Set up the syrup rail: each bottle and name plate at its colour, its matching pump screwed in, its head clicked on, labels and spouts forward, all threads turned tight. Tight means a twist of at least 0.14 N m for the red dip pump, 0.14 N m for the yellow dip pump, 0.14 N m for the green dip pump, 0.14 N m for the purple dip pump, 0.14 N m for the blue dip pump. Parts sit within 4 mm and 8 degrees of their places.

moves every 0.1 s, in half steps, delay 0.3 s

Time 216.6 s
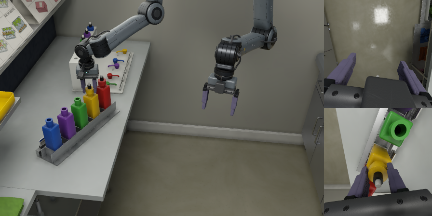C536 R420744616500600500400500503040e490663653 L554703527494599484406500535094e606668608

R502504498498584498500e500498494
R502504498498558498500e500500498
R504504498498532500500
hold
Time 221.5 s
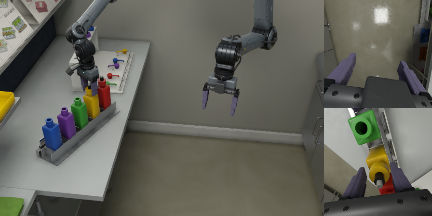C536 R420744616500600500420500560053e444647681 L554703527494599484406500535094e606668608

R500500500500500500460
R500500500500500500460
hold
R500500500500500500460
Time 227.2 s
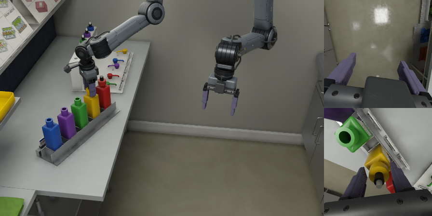C536 R420745616500600500448500585052e490663653 L554703527494599484406500535094e606668608

R497446518500478498506
R494458546500474498500
R487468575500468500500
R481480597500464500500
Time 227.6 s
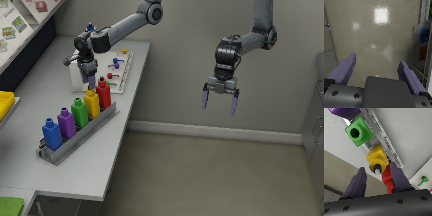C536 R420734617499600500437500578052e489664658 L554703527494599484406500535094e606668608

R479488603500462498500
R479492603500462498500
R477496603500462500500
R477498603500464500500
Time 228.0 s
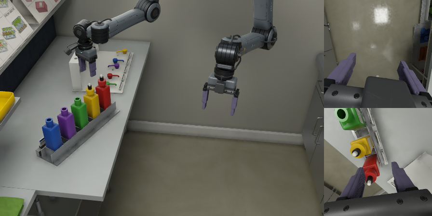C536 R416728634499600500420500560058e486668675 L554703527494599484406500535094e606668608

R477498603502464500500
R475500603502464500500
R475502603500464500500
R477502601500464500500
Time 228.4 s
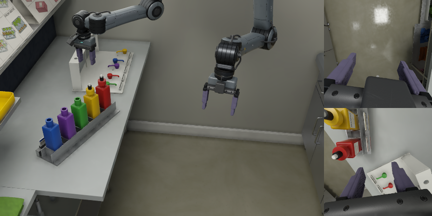C536 R412727656500600499406500535058e490670685 L554703527494599484406500535094e606668608

R477502601500464502500
R475502603500462502500
R475502601502462500500
R475500603502464500500
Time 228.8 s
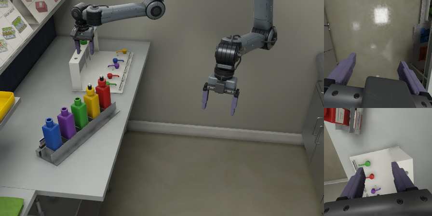C536 R406727679500600500400500508058e492670689 L554703527494599484406500535094e606668608

R477500603500464500500
R477500601500464500500
R475498603502464502500
R475498603502464502500
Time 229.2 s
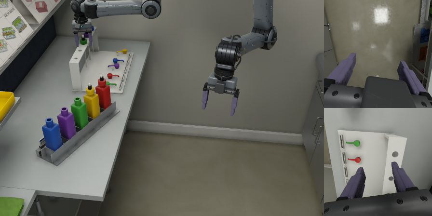C536 R401727702500600499402500479058e489670689 L554703527494599484406500535094e606668608

R477500601500464500500
R478506593500466500500
R480514581502470500500
R490520554502478500500
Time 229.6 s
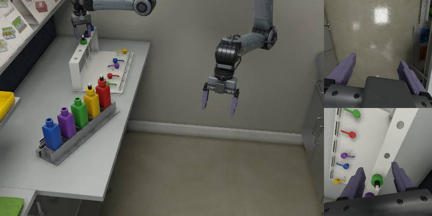C536 R396727725500600500412500453058e482668693 L554703527494599484406500535094e606668608

R495520524500488502500
R498514506500494502500
hold
hold
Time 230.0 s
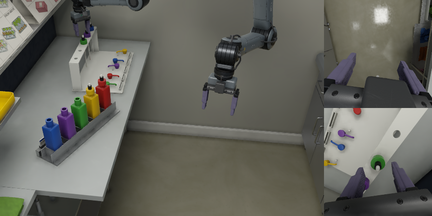C536 R392731739500600500423500436058e473664700 L554703527494599484406500535094e606668608

R500522502
R500544504502502498500
R500550502
R500544500500500500500
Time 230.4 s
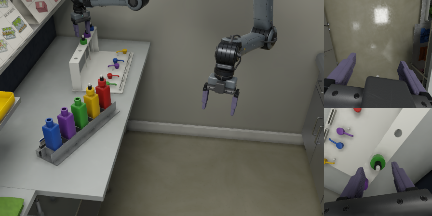C536 R392732740499600500424499435058e473664700 L554703527494599484406500535094e606668608

R500532500
R500522500
R500510500
R500502500
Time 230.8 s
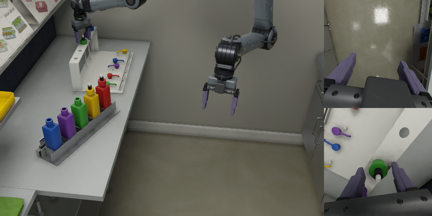C536 R392743740501600500424501435058e470663701 L554703527494599484406500535094e606668608

hold
R500500500500500500460
R500500500500500500460
R500500500500500500460
hold
R500500500500500500460
R500500500500500500460
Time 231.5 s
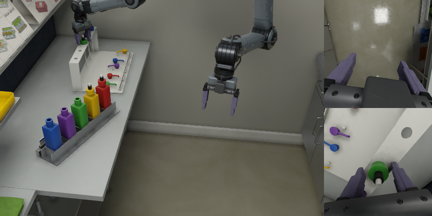C536 R392745740500600500424500435058e469662701 L554703527494599484406500535094e606668608

hold
hold
hold
hold
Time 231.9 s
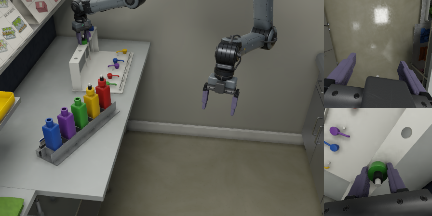C536 R392745740500600500424500435039e469662701 L554703527494599484406500535094e606668608

R500472500500480500500
R500440500500460500500
R502420500500444502500
R504410500500436504500
R512408499504434510500
R522410497505434518500
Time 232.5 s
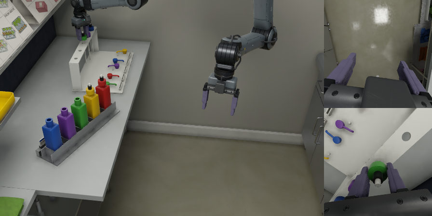C536 R392736740500600501438500421039e472664701 L554703527494599484406500535094e606668608

R532420497507438520500
R532428497509444518500
R524442495508454510500
R515456489506464502500
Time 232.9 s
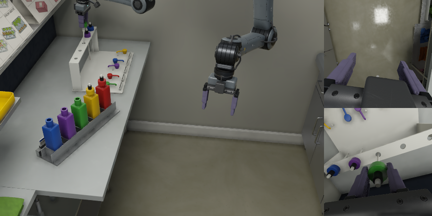C536 R396716740489599501484499401039e479667697 L554703527494599484406500535094e606668608

R510468462508458500500e498500466
R511478432510448498500
R512488410510440498500
R510490404512434499500
